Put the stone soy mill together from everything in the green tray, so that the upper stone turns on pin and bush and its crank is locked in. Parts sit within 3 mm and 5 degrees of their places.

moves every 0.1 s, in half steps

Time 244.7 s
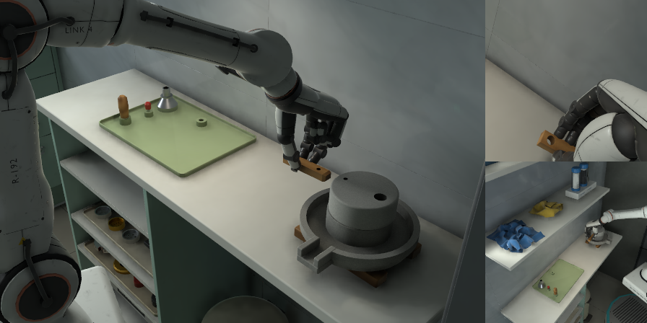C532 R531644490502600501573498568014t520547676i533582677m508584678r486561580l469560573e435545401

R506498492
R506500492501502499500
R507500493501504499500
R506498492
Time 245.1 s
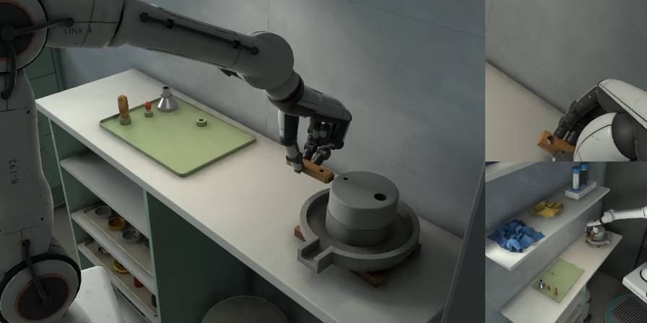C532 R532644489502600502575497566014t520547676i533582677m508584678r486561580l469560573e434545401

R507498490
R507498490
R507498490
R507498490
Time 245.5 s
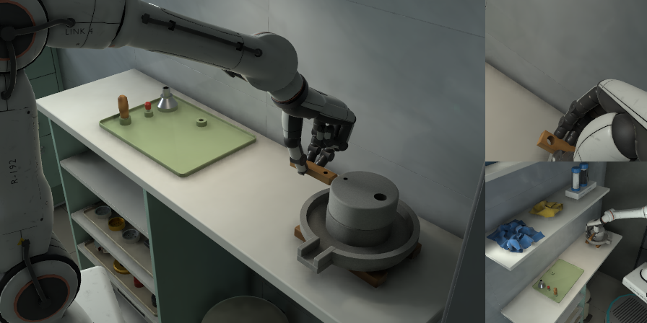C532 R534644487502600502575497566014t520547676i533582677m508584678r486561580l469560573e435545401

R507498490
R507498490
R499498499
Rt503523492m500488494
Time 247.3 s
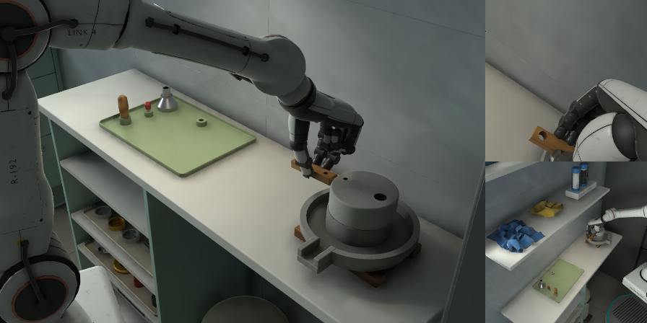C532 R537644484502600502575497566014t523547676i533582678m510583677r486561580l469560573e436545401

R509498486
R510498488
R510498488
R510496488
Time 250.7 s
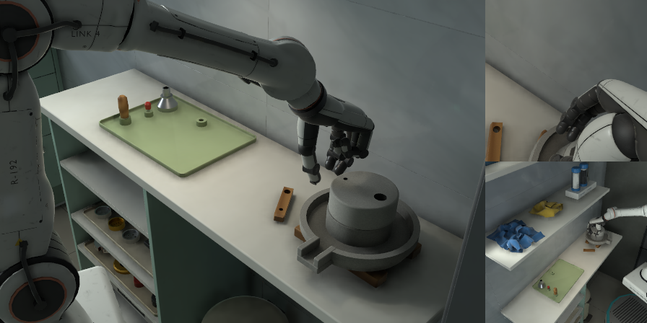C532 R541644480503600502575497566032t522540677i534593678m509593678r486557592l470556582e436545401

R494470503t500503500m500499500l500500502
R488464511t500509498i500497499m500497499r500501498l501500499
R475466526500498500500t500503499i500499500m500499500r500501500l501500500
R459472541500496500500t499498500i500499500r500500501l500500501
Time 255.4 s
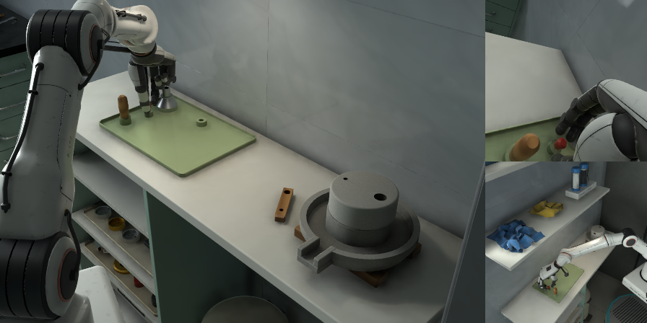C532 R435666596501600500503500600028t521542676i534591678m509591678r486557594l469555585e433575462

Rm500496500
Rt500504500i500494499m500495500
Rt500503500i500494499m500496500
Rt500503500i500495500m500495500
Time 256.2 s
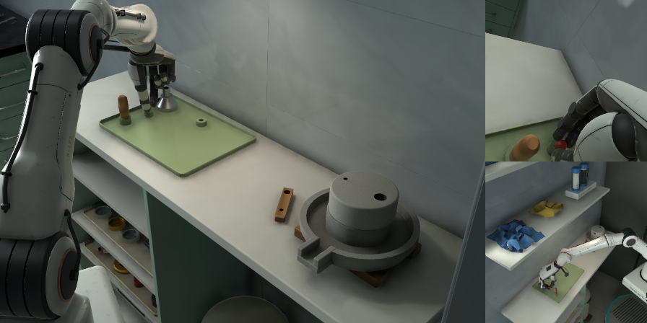C532 R435666596501600500503500600010t521549677i534580678m509580678r486557594l469555585e433575462

Rt501507498i499497499m500499499r500500498l501500498
Rt501511497i499496498m500498498r500500496l501501496
R499496499r500500496
R499486499i499495498m500495498r500500496l501501496
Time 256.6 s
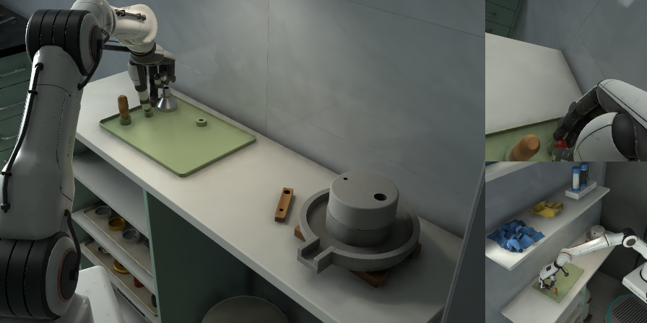C532 R435666596501600500503500600008t521551676i534580678m509581678r486557591l470556581e433575462

R500474497r500500496l501501497
R502458496i499494499r500500496l501501497
R506446489r500501496l500501497
R521438475500502500500r500501496l500501497
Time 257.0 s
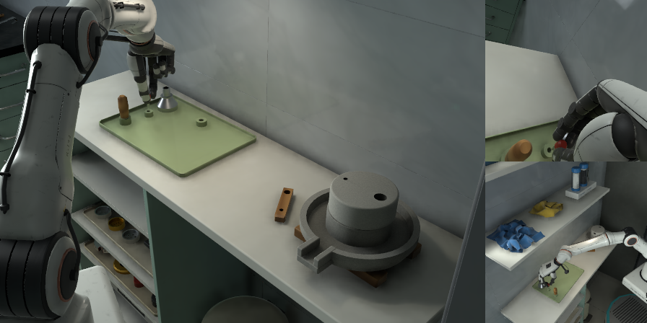C532 R435658595501600500503500600008t521550676i534579678m509580678r486557586l470558577e433573460

R538436456500504500500
R553440439500508500500t501509498r499501496l500501497
R563446430499510501500t501511497i498494498l500501497
R568456426497510500500t502512497m499495498r499501497
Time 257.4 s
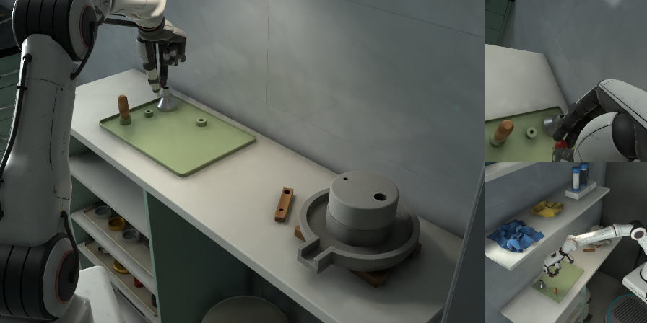C532 R446645583500600501508499600007t521550676i534579678m509580678r486558581l469559574e435562448

R569460422497512500500t502513496i498493497r500502498
R572464419497512500500l500500499
R573468420497512500500r500502499
R575470419496512498500t502512497
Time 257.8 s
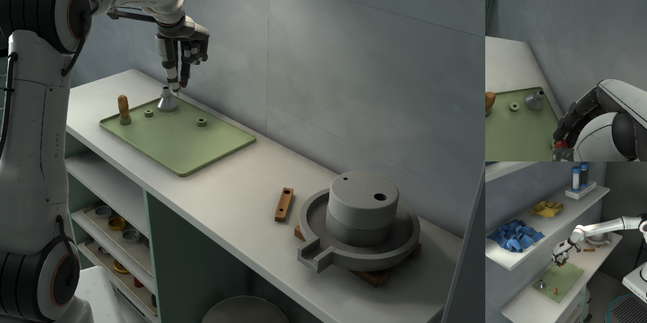C532 R462638567500600501517499599007t521551676i534579678m508580678r486560580l469559572e437554434

R573470418496512498500
R573474418497512500500
R573476418497512500500
R572478419499512499500
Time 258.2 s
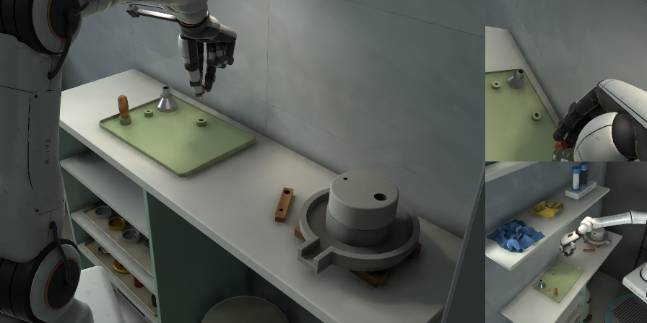C532 R478632549500600501526499597007t521551677i534579678m508580678r486561579l469559572e438549420

R573478418499512499500
R576480415496512498500
R576480418496512498500
R575482419497512500500
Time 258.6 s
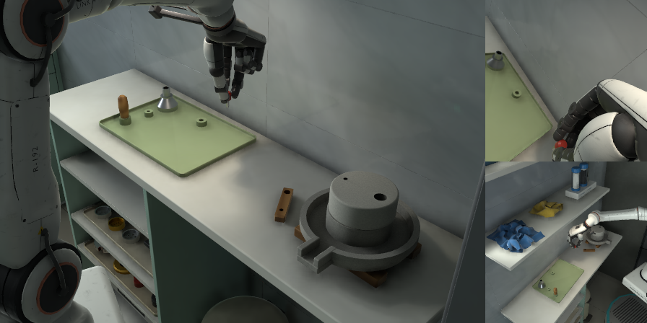C532 R494628532501600500535499594007t521551677i534579678m508580678r486561579l469559572e436546410

R573482418497512500500
R575486416497512500500
R576486418497512497500
R575488416496512498500
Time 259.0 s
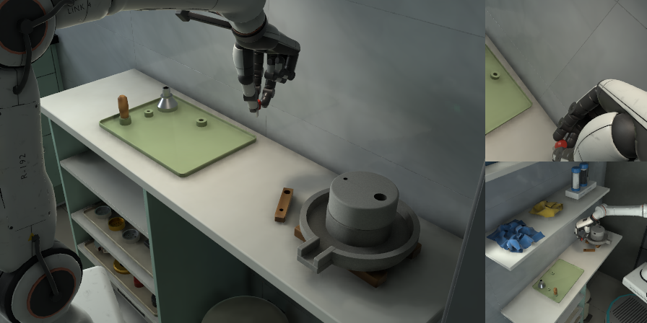C532 R510625514501600500543499590007t521551677i534579678m508580678r486561579l469559572e435545403

R576488415497512500500
R578490416499512499500
R576492418499512499500
R576496415497512500500
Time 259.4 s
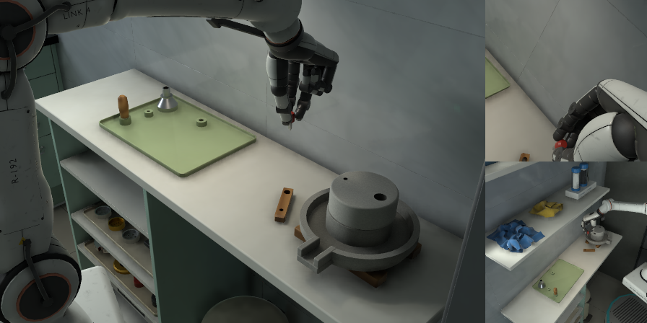C532 R526623497500600500551499586007t521551677i534579678m508580678r486561579l469559572e434545401

R575500416497512500500
R573504420499512499500
R568508426499508499500
R556514440497506500500
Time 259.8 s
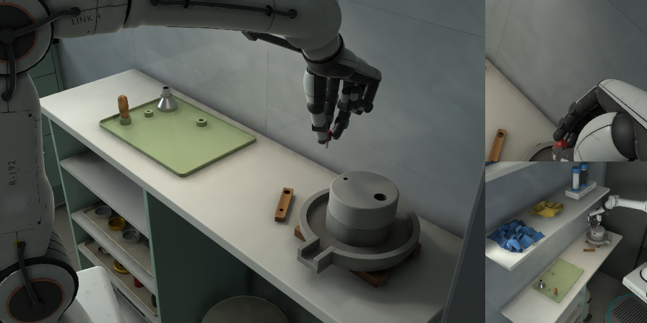C532 R542623480500600500558500582007t521551677i534579678m508580678r486561579l469559572e437545400

R540520455
R522522474
R509520489
R500512497
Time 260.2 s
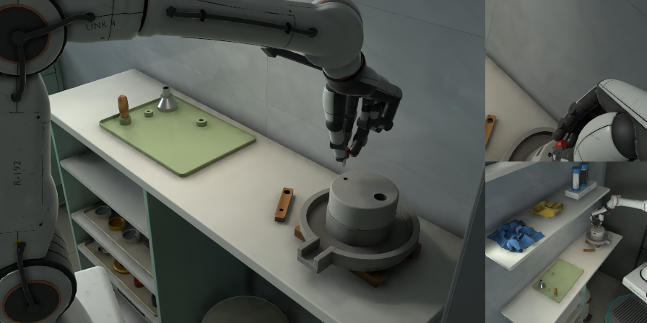C532 R548628473500600499559501581007t521551677i534579678m508580678r486561579l469559572e441546401

hold
R499498499500500497500
hold
hold
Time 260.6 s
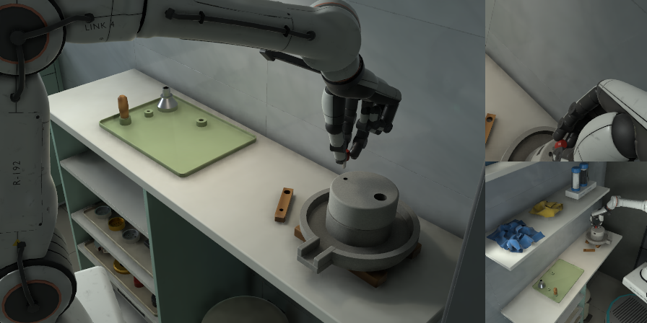C532 R548629473501600499559500581007t521551677i534579678m508580678r486561579l469559572e440546401

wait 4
R496498498
hold
R499498499
hold
R500502497
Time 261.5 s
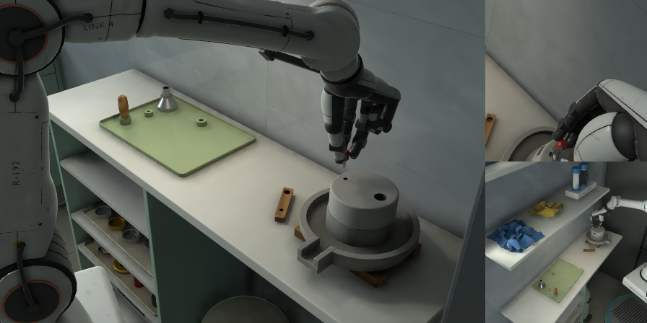C532 R548629473501600499559500581007t521551677i534579678m508580678r486561579l469559572e440545401

R502504496
R502506496
R502506496
R502506496
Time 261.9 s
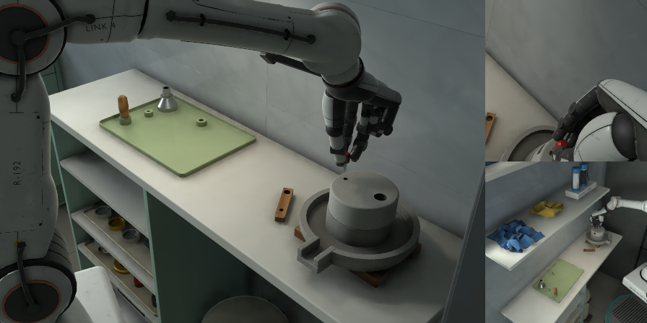C532 R548630473501600499559500581007t521551677i534579678m508580678r486561579l469559572e441546401

R503506494
R503508494
R503508497
R501508499
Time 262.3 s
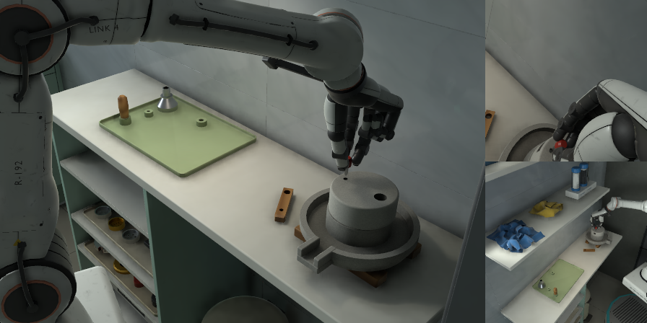C532 R549632472501600499559500581007t521551677i534579678m508580678r486561579l469559572e442546401

R500508497
R499508496
R497508497
R499508499
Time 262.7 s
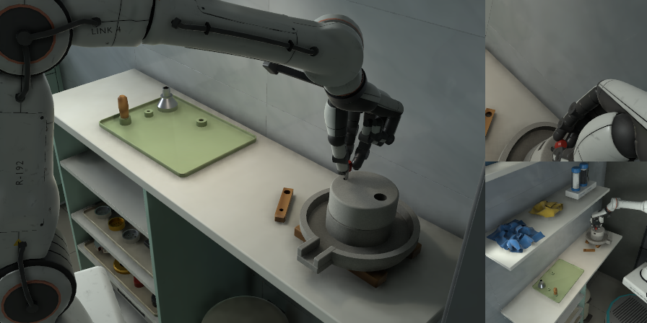C532 R549634472501600499559500581007t521551677i534579678m508580678r486561579l469559572e442546402

R500510500
R499510499
R499508499
R499508499
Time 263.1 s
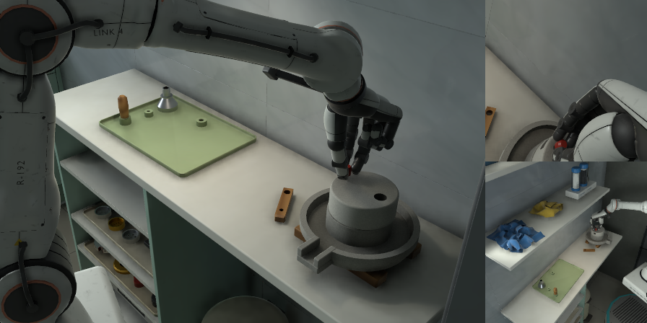C532 R550637472501600499559500581007t521551677i534579678m508580678r486561579l469559572e443546402

R499510499
R499510499
R499510499
R499510499
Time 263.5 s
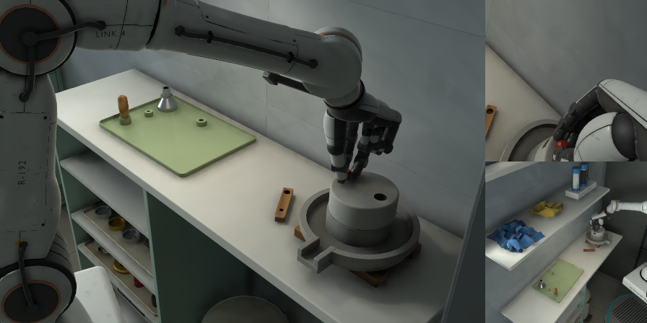C532 R549639472501600499559500581007t521551677i534579678m508580678r486561579l469559572e443546402

R499510499
R499510499
R499498499
hold
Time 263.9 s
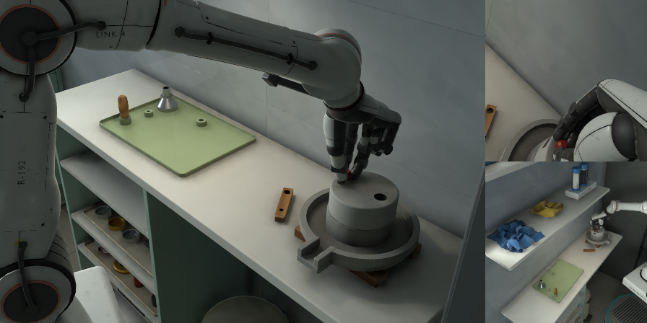C532 R549639472501600499559500581007t521551677i534579678m508580678r486561579l469559572e443546402

hold
Rt501511496
hold
hold
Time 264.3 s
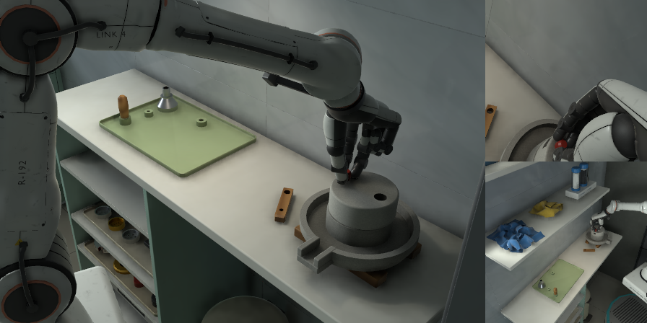C532 R549639472501600499559500581007t521551676i534579678m508580678r486561579l469559572e443546402

R499490499
R499478499
R499462499
R496456501
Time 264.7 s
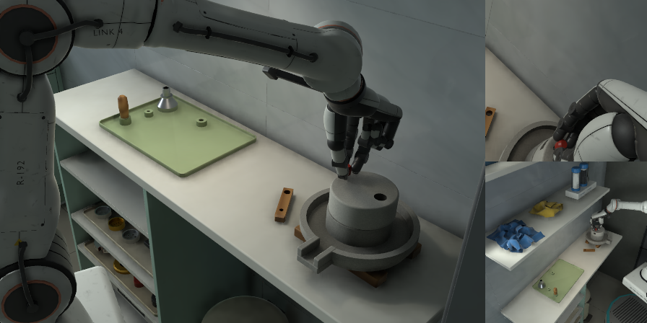C532 R549635472501600499559500581007t521551676i534579678m508580678r486561579l469559572e442546402

R485460511
R472470526
R456480544500496500500
R444488558500492500500
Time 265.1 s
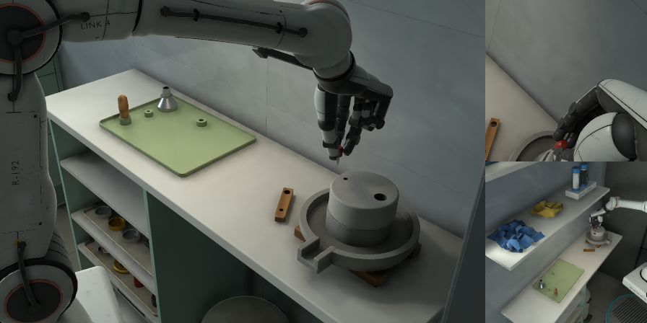C532 R544628478501600499558500582007t521551676i534579678m508580678r486561579l469559572e438545401

R434494570500490500500
R430498574500488500500
R427500577501486501500
R427502577501484501500
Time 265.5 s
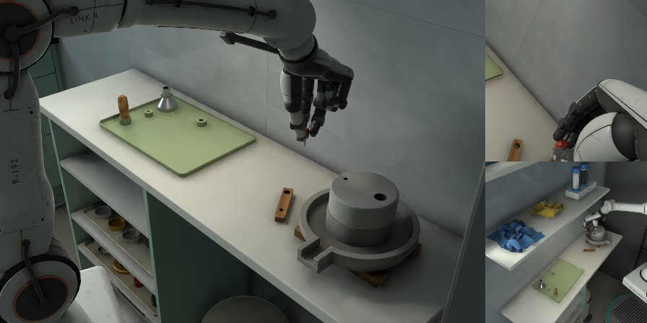C532 R529628494501600498551501586007t521551676i534579678m508580678r486561579l469559572e436545401

R427506577501484501500
R427506577501486501500
R428508575501486501500
R428510575504486502500
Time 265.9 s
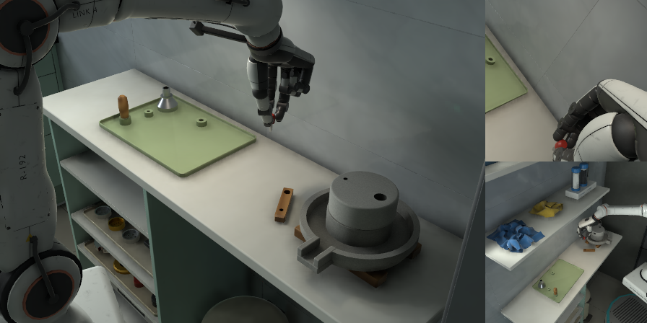C532 R513630511502600498541502591007t521551676i534579678m508580678r486561579l469559572e436545405

R428512575504486502500
R428510573501486501500
R427512574501484501500
R428514575504484502500
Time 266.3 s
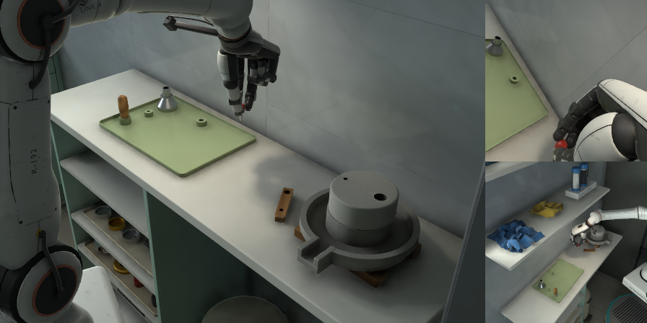C532 R497633528501600498530502595007t521551676i534579678m508580678r486561579l469559572e438546411

R430516574504486502500
R428514575501486501500
R428514575501486501500
R428518575504486502500
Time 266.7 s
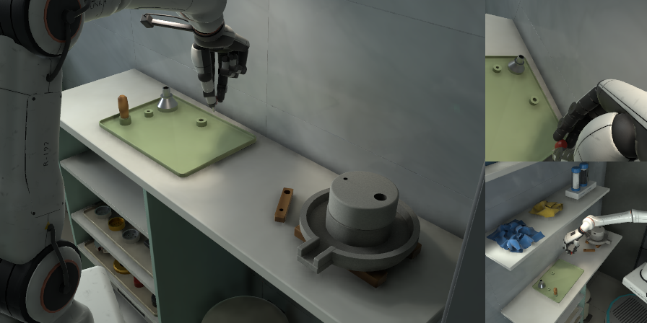C532 R483636543501600498521502598007t521551676i534579678m508580678r486561579l469559572e439549421

R430518574504486502500
R430518574503486500500
R431520576503486500500
R430522574503486503500
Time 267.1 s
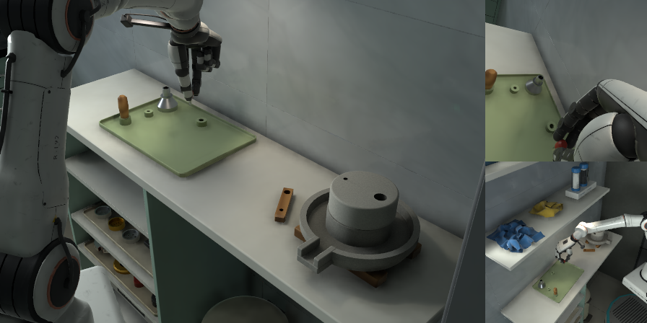C532 R466641562502600498509502600007t521551676i534579678m508580678r486561579l469559572e439553433

R430524574503486503500
R430524574504484502500
R432526574504486502500
R434528573504486502500
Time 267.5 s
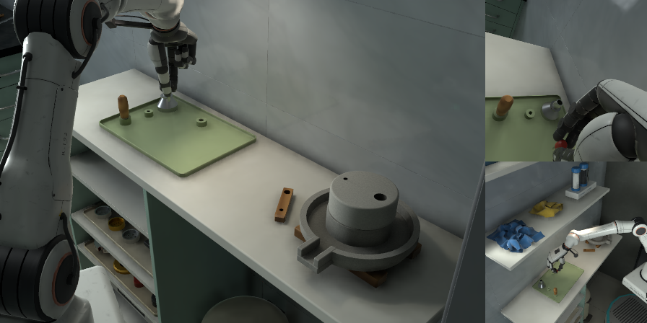C532 R450646579501600498498502600007t521551676i534579678m508580678r486561579l469559572e438561447

R434532570503488500500
R440534565503490500500
R452534551
R466534537504498502500
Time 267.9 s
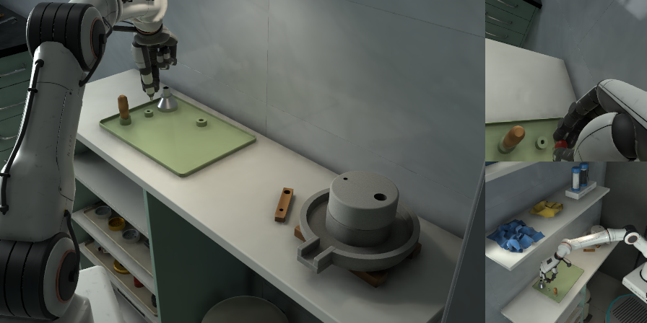C532 R437654593502600498490502599007t521551676i534579678m508580678r486561579l469559572e435572460

R484528521
R496522507
R501512499
hold
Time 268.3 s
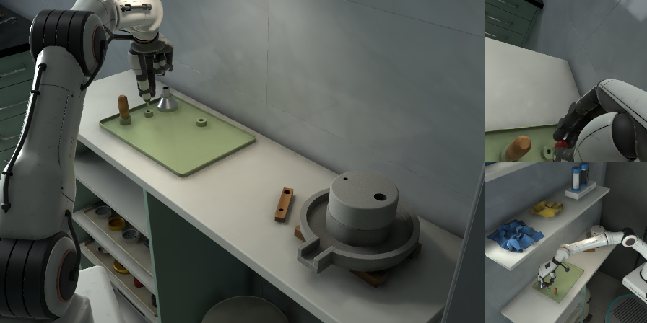C532 R435659596501600499490501599007t521551676i534579678m508580678r486561579l469559572e434575462

hold
hold
hold
R500500497
R500502497
